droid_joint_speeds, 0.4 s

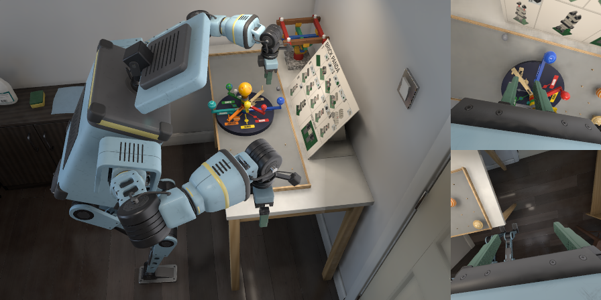R joints 12 124 32 102 123 -91 28, 444 -400 321, 0 0 -100, 0 -100 0, 110. L joints 122 43 -85 79 -90 96 36, 599 303 156, -1 0 -100, 0 -100 0, 31. Torso joints 354. Base. Camera 309 -994 1299, 5 63 -77, 99 -11 -3

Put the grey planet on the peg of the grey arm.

[0.00, 0.00, 0.00, 0.00, 0.00, 0.00, 0.00, 0.00, -0.24, -0.24, -0.04, -1.04, -0.12, -0.30, -0.79, 0.75, 0.000, 0.000, 0.000, 0.000]
